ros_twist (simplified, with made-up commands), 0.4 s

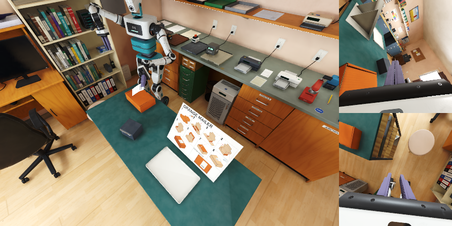R 471 -55 279, 6 21 -98, -2 -98 -21, 30. L 678 531 220, 83 55 -12, 26 -19 95, 0. Base. Camera 1282 1189 920, -53 -36 -77, -55 84 -2

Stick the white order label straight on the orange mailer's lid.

right_twist: {linear: {x: 0.000, y: 0.000, z: 0.000}, angular: {x: 0.00, y: 0.00, z: 0.00}}
right_gripper: {position: 0.030}
left_twist: {linear: {x: -0.074, y: -0.122, z: -0.084}, angular: {x: -0.06, y: -0.03, z: 0.86}}
left_gripper: {position: 0.000}
cmd_vel: {linear: {x: 0.000, y: 0.000}, angular: {z: 0.000}}
